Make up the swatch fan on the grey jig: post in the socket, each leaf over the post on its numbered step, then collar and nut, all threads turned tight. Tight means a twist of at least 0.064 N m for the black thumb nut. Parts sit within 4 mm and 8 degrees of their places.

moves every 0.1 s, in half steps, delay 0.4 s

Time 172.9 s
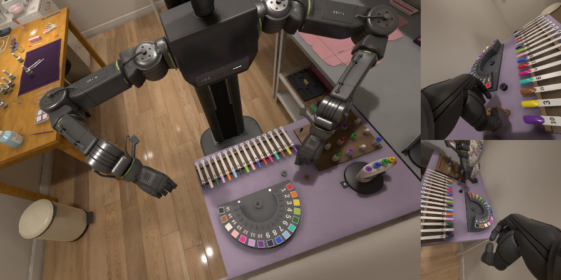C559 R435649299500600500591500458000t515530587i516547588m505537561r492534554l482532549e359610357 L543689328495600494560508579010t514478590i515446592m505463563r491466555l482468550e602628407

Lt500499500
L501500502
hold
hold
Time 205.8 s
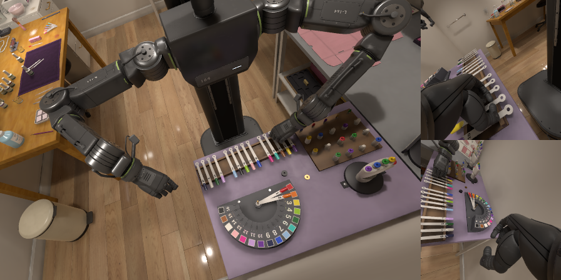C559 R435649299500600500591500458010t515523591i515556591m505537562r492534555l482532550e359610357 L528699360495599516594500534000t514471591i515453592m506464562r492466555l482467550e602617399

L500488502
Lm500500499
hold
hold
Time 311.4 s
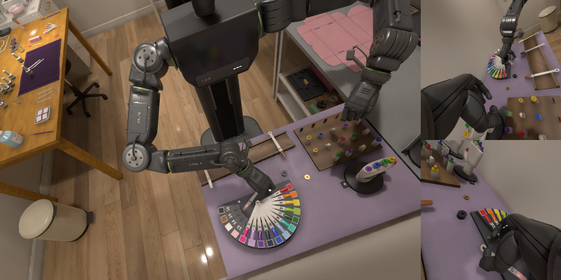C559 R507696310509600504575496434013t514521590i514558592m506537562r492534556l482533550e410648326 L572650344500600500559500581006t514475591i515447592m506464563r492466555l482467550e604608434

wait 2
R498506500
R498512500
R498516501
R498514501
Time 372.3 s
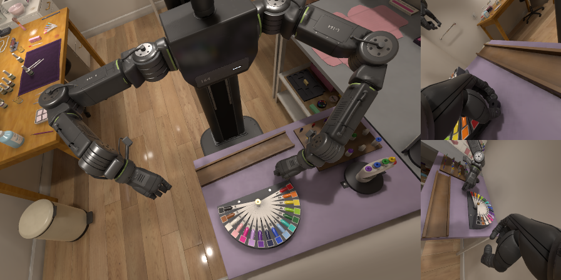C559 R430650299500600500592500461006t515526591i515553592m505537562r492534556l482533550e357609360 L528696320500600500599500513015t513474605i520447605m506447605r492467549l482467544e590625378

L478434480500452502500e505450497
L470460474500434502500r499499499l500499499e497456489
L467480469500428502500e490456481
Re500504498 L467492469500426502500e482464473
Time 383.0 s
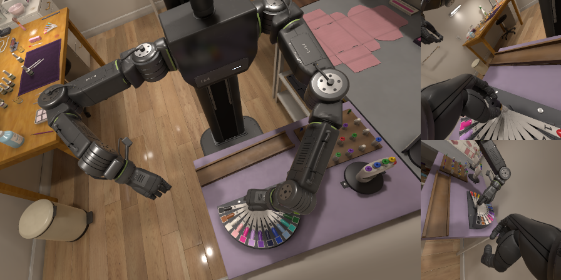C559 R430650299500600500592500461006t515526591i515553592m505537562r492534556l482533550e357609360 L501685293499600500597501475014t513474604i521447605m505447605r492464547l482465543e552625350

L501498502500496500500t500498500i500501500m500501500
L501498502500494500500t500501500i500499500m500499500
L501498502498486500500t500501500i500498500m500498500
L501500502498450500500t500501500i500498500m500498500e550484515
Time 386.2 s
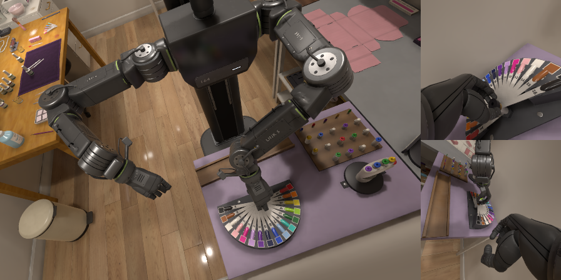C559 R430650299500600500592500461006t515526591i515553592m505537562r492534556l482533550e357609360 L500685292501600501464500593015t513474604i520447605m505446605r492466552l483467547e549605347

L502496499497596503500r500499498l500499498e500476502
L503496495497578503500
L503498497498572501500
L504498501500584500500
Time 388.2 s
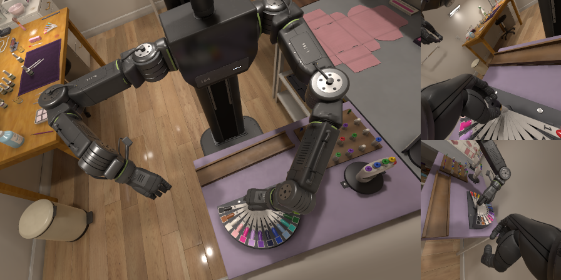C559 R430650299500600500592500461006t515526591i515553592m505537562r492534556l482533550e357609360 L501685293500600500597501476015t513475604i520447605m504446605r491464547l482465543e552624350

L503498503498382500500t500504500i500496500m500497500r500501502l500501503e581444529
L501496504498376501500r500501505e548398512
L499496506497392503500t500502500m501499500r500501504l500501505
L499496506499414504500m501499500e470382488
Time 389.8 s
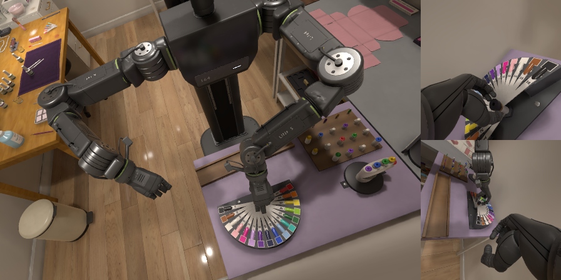C559 R430650299500600500592500461006t515526591i515553592m505537562r492534556l482533550e357608360 L501685292499600501463499593027t513481604i520441605m505440605r492466555l482467550e553610349

Li500505500m500505500
Lt500501500i500502500m500501500
Lt500494499i499502499m500502499l500500499
L501500502500502500500t501487496i499504498m500504497r500500498l501500498
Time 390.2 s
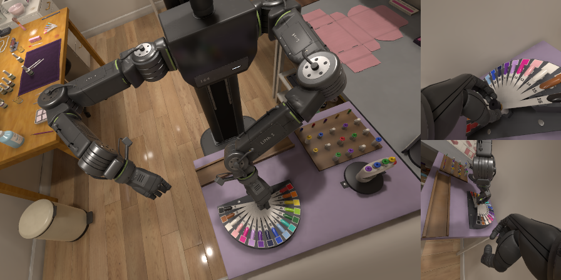C559 R430650299500600500592500461006t515526591i515553592m505537562r492534556l482533550e357609360 L501685292500600500439500579018t513477604i520447606m505446605r492466555l482468550e545606346

L501500502500530500500t502484495i499506498m499506497
L501500504500572500500r500500497l501500498e560502515
Re500502498 L501498504502608500500i498508497m499508497l501500498e600528530
L503498505500628500500t500487496i498509497r500500498e612534539
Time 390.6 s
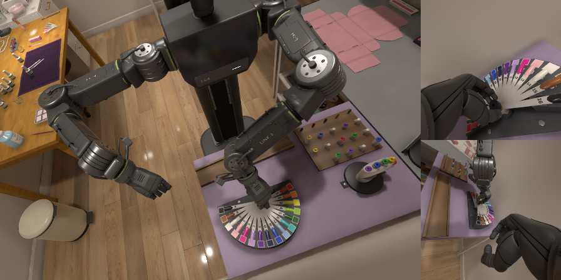C559 R430650299500600500592500461006t515526591i515553592m505537562r492534556l482533550e357609360 L501685292500600500439500580016t513476604i520448605m506447605r492466555l482468549e544605346

L503498503500634502500r500500498l500500498
L501500504500638502500
L501500504500626502500t499487496m501506498r500500498l500500498
L502498500497604503500
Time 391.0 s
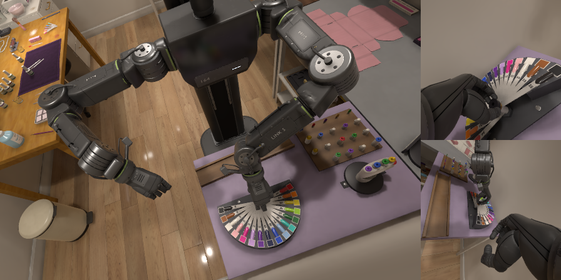C559 R430650299500600500592500461006t515526591i515553592m505537562r492534556l482533550e357609360 L500685293500600501479499598014t514475604i520448605m504448605r492467552l483467547e553606348

L503496497497586503500r500500498l500499498
L503498497498582501500
L502498500500592502500
L501498502500608502500
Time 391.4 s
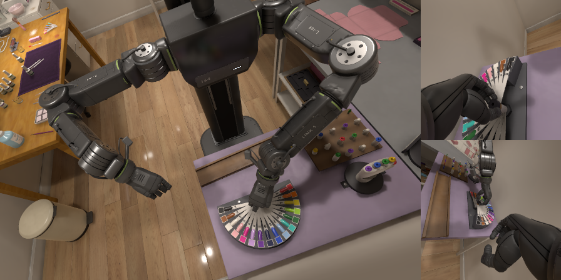C559 R430650299500600500592500461006t515526591i515553592m505537562r492534556l482533550e357609360 L501685293502600501555498583014t514475604i520448605m505448605r492467550l482467545e564605353

L501498504501622502500i499508498r500499499l500499499
L499498504501628502500e405554469
L499498506499598504500
L499498506499556504500
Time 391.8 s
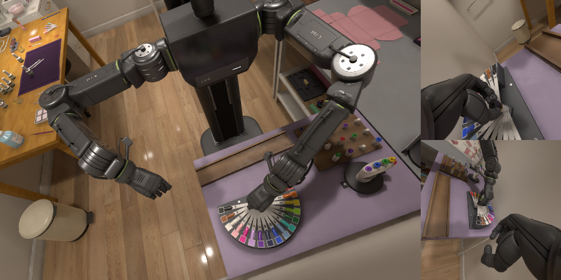C559 R430650299500600500592500461006t515526591i515553592m505537562r492534556l482533550e357609360 L501685292502600500593498537014t513475604i520448605m506448605r492467549l482466544e566617355

L501498504t499486496r499499500l500499500
hold
hold
Lm499507497r500499499
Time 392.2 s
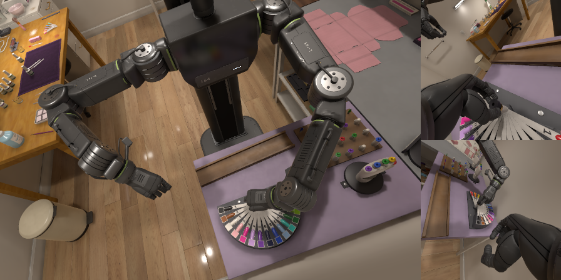C559 R430650299500600500592500461006t515526591i515553592m505537562r492534556l482533550e357609360 L501685293499600500598501480014t513475604i520448605m506447605r492466548l482466543e555624351

Lt501488497i499506498m499506498
L501498502499498498500t500495499i499502499m500503499
L501498502499496498500t500501500i500499500m501500500r500501501
L501498502500494500500t500501500i500499500m501499500
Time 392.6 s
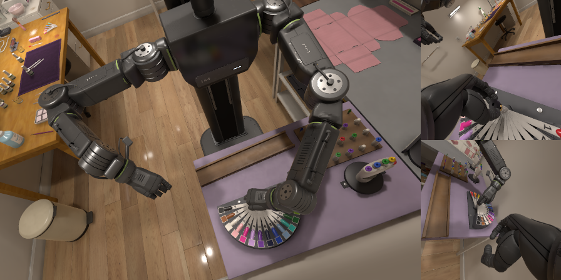C559 R430650299500600500592500461006t515526591i515553592m505537562r492534556l482533550e357609360 L501685293499600500597501475014t512475604i520449605m505447605r491465547l482465543e552625350

L501500502500492500500t500501500i500498500m500498500
L501500502500460500500t500502500i500498500m500497500
L501500502500418500500t500504500i500495500m500495500e572478525
L501498502498386500500t500505500i500494500m500495500r500500503l500500502
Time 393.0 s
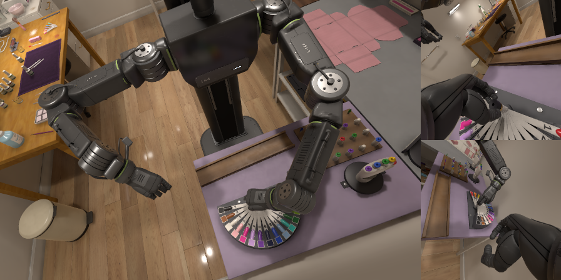C559 R430650299500600500592500461006t515526591i515553592m505537562r492534556l482533550e357609360 L501685293500600500597500477018t512477604i520447606m506446606r492465548l482465543e553624350

L501498504498374501500t500502500l501502504e560414517
L499496506497386503500m500499500r500499504l501502505
L499496506499404506500t501500500r500501504l500501503
L499496506501422504500r500501504l500500502e468412488
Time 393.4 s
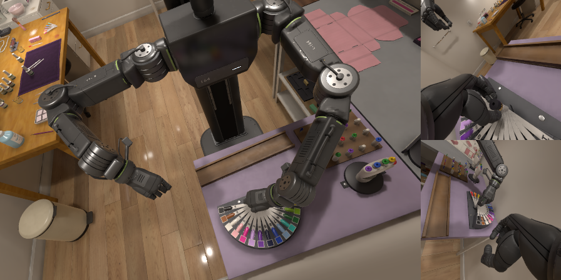C559 R430650299500600500592500461006t515526591i515553592m505537562r492534556l482533550e357609360 L501685292502600500600498507024t512480604i520444606m506442606r492466548l482465543e559623352

L500498506501426502500e485470494
L500500506501410502500l500500501
L502498500498388501500l500500501
L501494496496372501500
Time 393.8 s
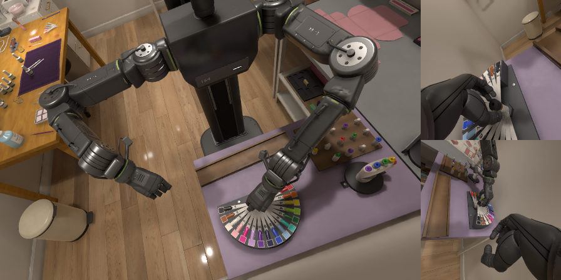C559 R430650299500600500592500461006t515526591i515553592m505537562r492534556l482533550e357609360 L501685292501600500574499567028t512481604i520440606m506440606r492466553l482466548e565606354

L499494496494366500500
L499496498496364499500e416522466
Re500500500 L500498502498368500500t500498500i499503500m500503500l501501501e394490464
L501496502499406498500t500495500i499506500m500506500e404472471
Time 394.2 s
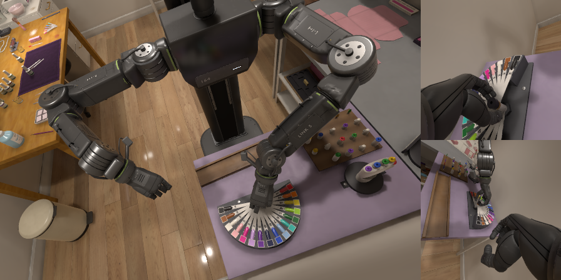C559 R431650299500600500592500461006t515526591i515553592m505537562r492534556l482533550e357609360 L501685293500600502527498596028t513481604i520440606m506440606r492466555l482466549e564605353

L501496502499450498500i500506500
L503496503t500496500i500506500m500506500e472478495
Lt500496500i500506500m500506500e482480497
Lt500501500i500506500m500501499
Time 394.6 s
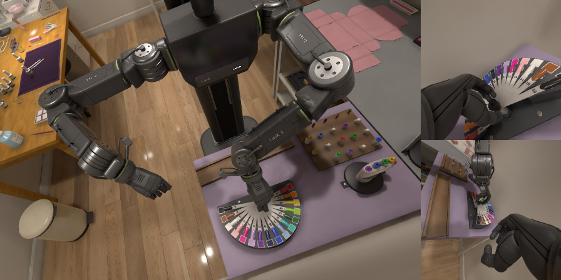C559 R430650299500600500592500461006t515526591i515553592m505537562r492534556l482533550e357609360 L501685292499600500450499587026t513480604i520442606m506442606r492466555l482467550e552609348

Lt500499500i500503500m499502499
Lt500492498i499503499m499505498l500500499
L501498502500506500500t501485496i499504498m499507498r500500498l500500498
L501500502500542500500t501486496m500506498
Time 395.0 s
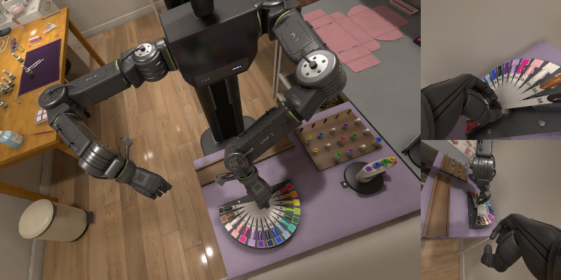C559 R430650299500600500592500461006t515526591i515553592m505537562r492534556l482533550e357609360 L501685293500600499439500579017t513478605i520449606m506447606r492467555l482467550e544604346

L501500502502584500500i499505498r500500497l501500498e576514519
L501500504502618500500i499506498l501500498e609540532
L503498505500632500500t500487496i499507497m500507497r500500498
L503500503500636502500t500486496i499508497m500508497r500500498l500500498
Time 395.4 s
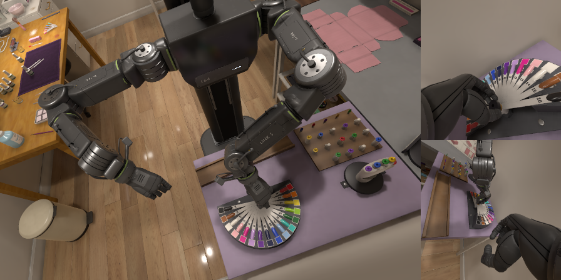C559 R430650299500600500592500461006t515526591i515553592m505537562r492534556l482533550e357609360 L501685292500600500445500583015t513476604i520449606m505448606r492467554l482467548e545604346

L501500504500634502500t500485495r500500498l500500498
L501498504500618502500r500500498
L502496500497598503500r500500498l500499498
L503496497497582503500r500499498
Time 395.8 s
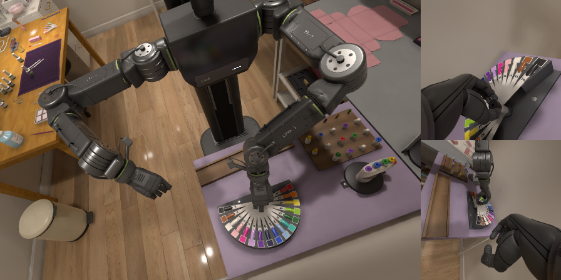C559 R431650299500600500592500461006t515526591i515553592m505537562r492534556l482533550e357609360 L501685293501600501516499599014t513476604i520450605m505448606r492467551l483467546e562607352

L502498499497582503500
L502498500500594502500
L503498505500610502500
L501498504501624502500
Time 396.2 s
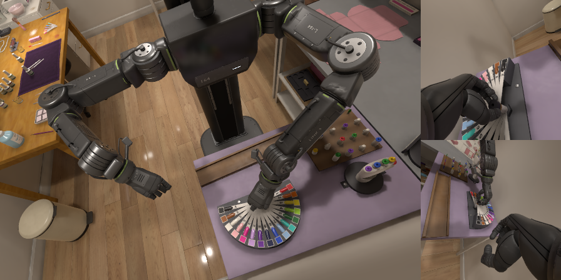C559 R430650299500600500592500461006t515526591i515553592m505537562r492534556l482533550e357609360 L501685293501600501572499569014t513476604i521450605m506448606r492467549l482466544e565605354

L499498504499624504500t501485496r500499499l500499499
L499498506499590504500e419522471
hold
hold
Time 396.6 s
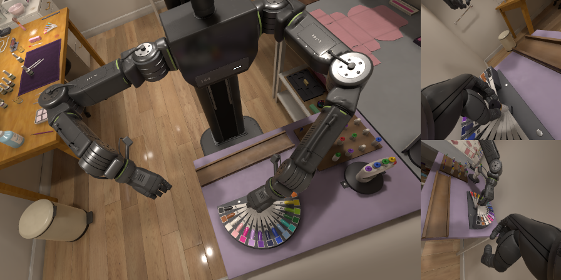C559 R430650299500600500592500461006t515526591i515553592m505537562r492534556l482533550e357609360 L501685292501600500597499524014t513476604i521450605m506448606r492466548l482466544e565618354

L501498502500504498500r499499500
L501498502
hold
hold
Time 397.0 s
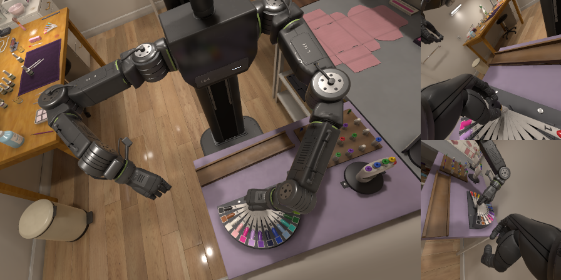C559 R430650299500600500592500461006t515526591i515553592m505537562r492534556l482533550e357609360 L501685293499600500597501476014t513476604i521450605m506448606r492465547l482465543e553625350

L501498502500498500500t501488497i498506498m500506497
L501498502498496500500t500496499i499502499m500502499
L501498502498494500500t500501500i500499500m500499500
L501498502500486500500t500501500i501499500m500499500
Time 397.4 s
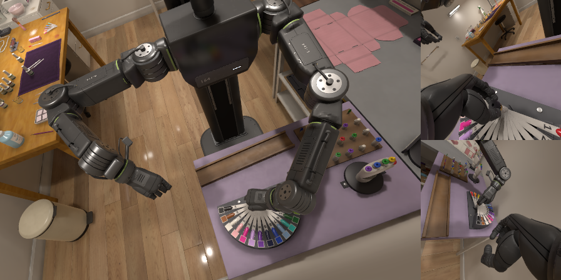C559 R430650299500600500592500461006t515526591i515553592m505537562r492534556l482533550e357609360 L501685293500600500597500475014t513476604i521450605m506448606r491464547l482465543e552624350

L501500502500450500500t500501500i500498500m500498500
L501500502500410500500t500502500i500498500m500498500e574476525
L503498503498382500500t500505500i500493500m500493500r500501501l500500501
L501496504498376501500t500504500m500494500r500501504l501502502e552404515
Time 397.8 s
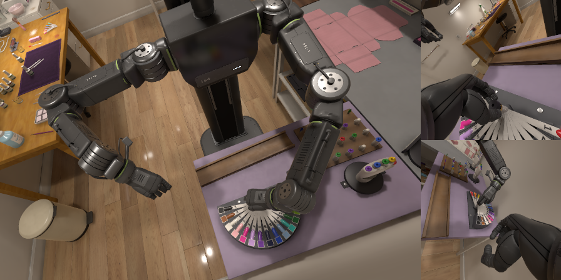C559 R430650299500600500592500461006t515526591i515553592m505537562r492534556l482533550e357609360 L501685293500600500598500479018t513478605i521448605m506446606r491464547l482465543e554624350

L499496506497390503500t500501500i500495500m500497499r500501503l500502504
L499496506499410504500r500501506l500501503e472384487
L499496506501426504500i499499500e470420490
L500498506501428502500l500500501e492480498
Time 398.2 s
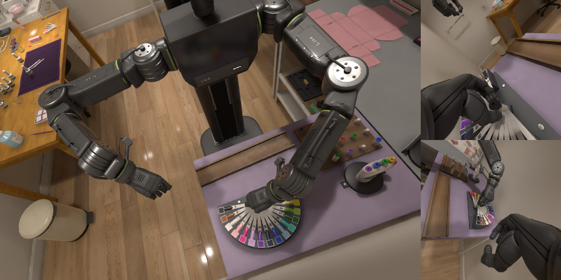C559 R430650299500600500592500461006t515526591i515553592m505537562r492534556l482533550e357609360 L501685292502600500595498530025t513481605i521444605m506442606r491465548l482465543e563620354

L501498504500410502500l500500501
L502498500498386501500r500500501
L501494496496370501500l501500501
L499494496496364501500l501500501e441538472
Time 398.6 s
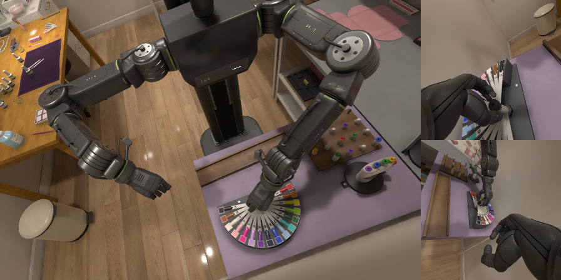C559 R430650299500600500592500461006t515526591i515553592m505537562r492534556l482533550e357609360 L501685293501600501562498579028t513481605i520440605m506441605r491466554l482467547e562601353

L500496498496364499500l500500501e414520465
L500498500499372498500t500497500i500503500m500502500l500500502e401500466
L501498504499410498500t500495500i500505500m500505500e417486477
Lt500495500i500505500
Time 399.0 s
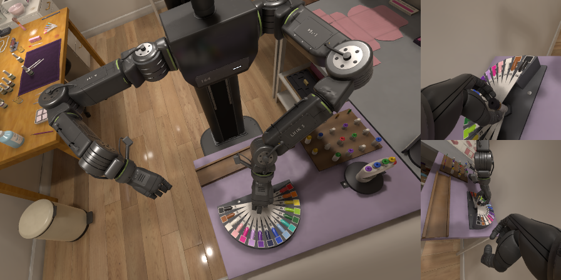C559 R431650299500600500592500461006t515526591i515553592m505537562r492534556l482533550e357609360 L501685293500600501505499600028t513481605i520440605m506441605r491466555l482467548e562607352

Lt500495500i500505500m500505500e476480496
Lt500496500i500505500m500505500
Lt500500499i500505500m499500500
Lt500495498i500501499m499502499
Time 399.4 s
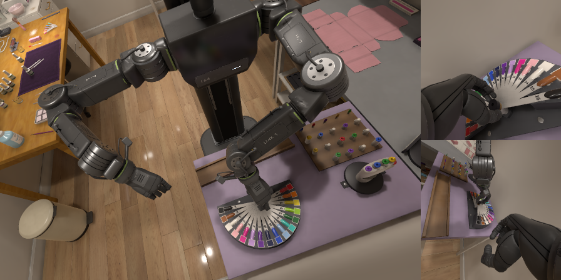C559 R430650299500600500592500461006t515526591i515553592m505537562r492534556l482533550e357609360 L501685292500600500442500581021t513477605i520444605m506444605r491466555l482467550e548609347

Lt501489497i499503499m499504498r500500498l500500499
L501498502500508500500t501487497i499503498m500505498l501500498
L501498502500546500500t501489497i499504498r500500497
L501498502500588500500m500506498l501500498e577508522
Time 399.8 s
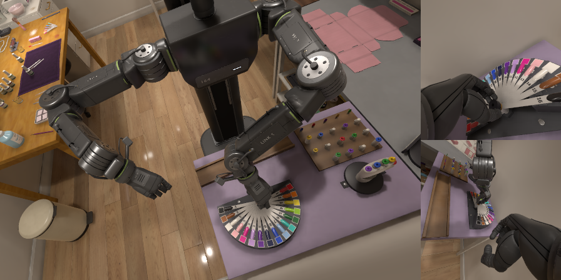C559 R430650299500600500592500461006t515526591i515553592m505537562r492534556l482533550e357610360 L501685293500600500439500579018t513477605i520448606m505446606r491466555l482467550e545606346

L501498502500620500500i499505499r500500498l501500498
L503498503500632502500t500489497i499506499r500500498
L503500505500636502500t499487496m500507497r500500498l500500498
L500500506501634502500t499486496i499507498m500508497r500500498l500500498
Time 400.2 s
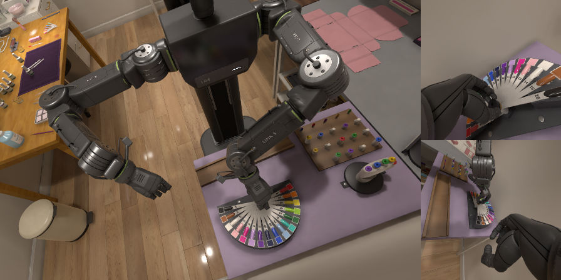C559 R430650299500600500592500461006t515526591i515553592m505537562r492534556l482533550e357610360 L501685292501600500459500591015t514474604i520447605m505446605r492467553l482467548e550606348

L501498504500616502500r500500498
L502496499498592501500r500499498l500499498
L501496494497574503500
L501496496498572501500
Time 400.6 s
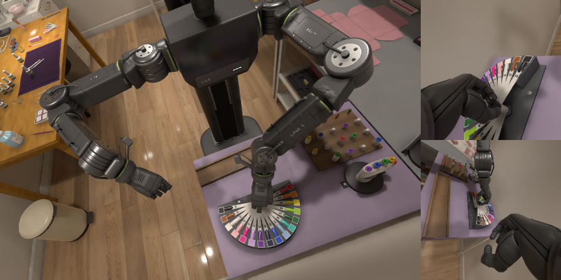C559 R430650299500600500592500461006t515526591i515553592m505537562r492534556l482533550e357610360 L501685293501600502538498593014t513474604i519448605m505446605r492467550l482467545e563604353

L504498501500588502500
L503498503500606502500r500499499l500499499e489604501
L501498504500622502500
L499498504499628504500
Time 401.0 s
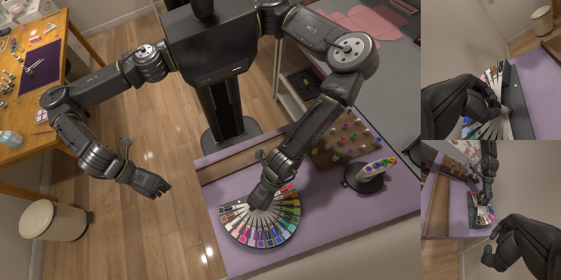C559 R430650299500600500592500461006t515526591i515553592m505537562r492534556l482533550e357610360 L501685292501600500578499562014t513474604i519448605m505446605r492466548l482466544e565607354

L499498506499598504500
L499498506500554502500t499486495r500499499
L500498506500520500500
L501498504
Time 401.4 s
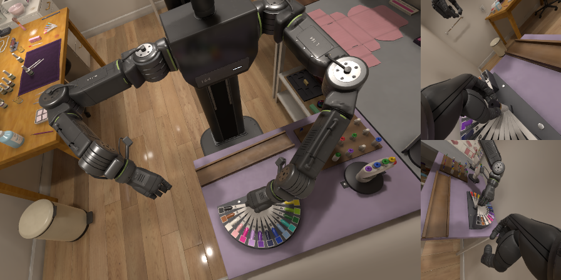C559 R430650299500600500592500461006t515526591i515553592m505537562r492534556l482533550e357609360 L501685292501600500600499509014t513474604i519448605m505446605r492465548l482465543e563620353

hold
hold
L501498502499498498500t500489496i500505498m500507497
L501498502498496500500t500495499i500502499m500503499
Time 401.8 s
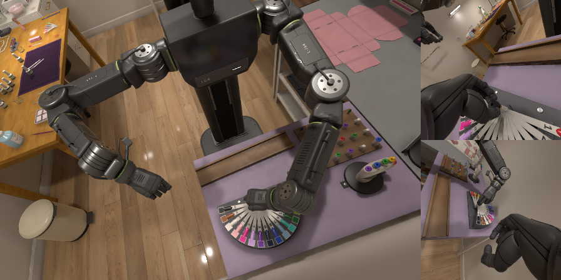C559 R430650299500600500592500461006t515526591i515553592m505537562r492534556l482533550e357609360 L501685293499600500597501475014t513474604i519448605m505446605r492464547l482465543e553625350

L501498502500494500500t500501500i500499500m500499500
L501498502500486500500t500501500e510492502
L501500502500452500500t500501500i499498500m500498500
L501500502500410500500t500502500i500497500m500498500
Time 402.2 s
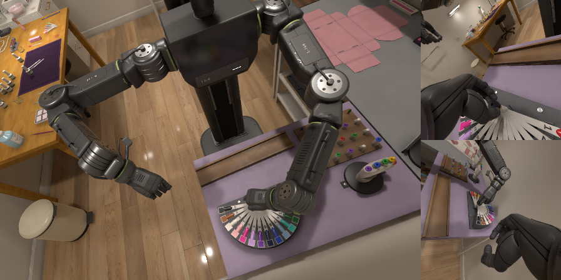C559 R430650299500600500592500461006t515526591i515553592m505537562r492534556l482533550e357609360 L501685293500600500597500476014t512474604i520448605m505446605r492464547l482465543e552625350

L503498503498382500500t500504500i500495500m500496500e581442529
L501496504498376501500i500495500r500502502l500501501e548396512
L499496504497392503500t500503500r500502505l500502505
L499496504499414504500i500498500r500501504l500501504e468380488
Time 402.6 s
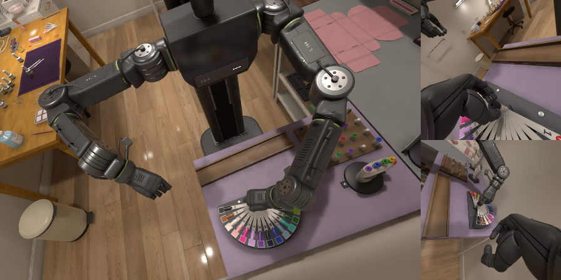C559 R430650299500600500592500461006t515526591i515553592m505537562r492534556l482533550e357609360 L501685292501600500600499493019t512476604i519446605m505444606r492464547l482465543e556624351

L501496504501432504500r500500503e454406486
L500498506501438502500r500499503l501501502e473454493
L500500508501428502500l501501502e508514502
L501498504500402500500r500500502l501501502
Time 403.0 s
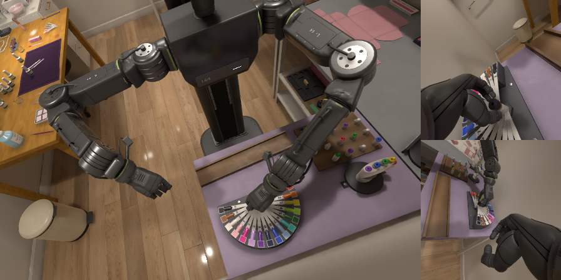C559 R430650299500600500592500461006t515526591i515553592m505537562r492534556l482533550e357609360 L501685292502600499581499559027t512480604i519441605m505440606r492466550l482467546e565609354

L501494496496378501500r500500502e503576495
L501494494494366500500l500500501
L499496498496364501500r500501501e441550474
L500496500498364500500e406510465
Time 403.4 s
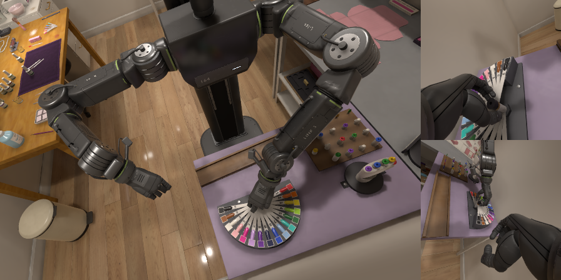C559 R430650299500600500592500461006t515526591i515553592m505537562r492534556l482533550e357609360 L501685294501600502543498590028t512481604i519440605m505440606r492465554l482468549e562601353

Re500498498 L499498504500390498500t500495500i500504500m500506499e401482468
L501498504499434498500e428470482
L501498504i500504500m500505500
Lt500496500i500504500m500504500e480480497
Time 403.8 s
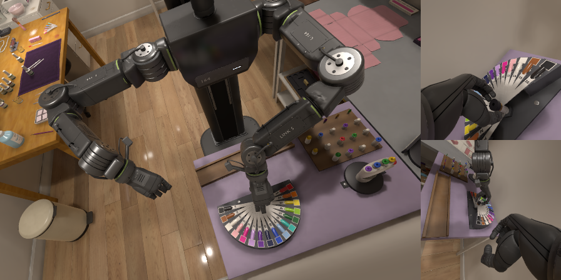C559 R430650299500600500592500461006t515526591i515553592m505537562r492534556l482533550e357609360 L501685292499600500474500597028t512481604i519440605m505440606r492466555l482468550e558610350

Lt500501500i500504500m501500500
Li500504500m500499500
Li500504500
Lt501495499i500501499m500503499
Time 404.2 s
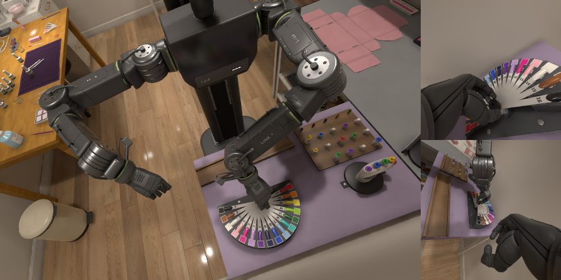C559 R430650299500600500592500461006t515526591i515553592m505537562r492534556l482533550e357610360 L501685293500600499439500580018t512476604i519445605m505446606r492467555l482468550e545606346

L501498502500524500500t501490498i500502499m500505498r500499498l500499499
L501500502502568500500t501492498i500501499m500504499r500500497l501500498e558502515
L501498502502606500500t501493498i499503499l501500498e596528527
L503498503500628500500t500492498i499504499m500504499r500500498l501500498e610538537
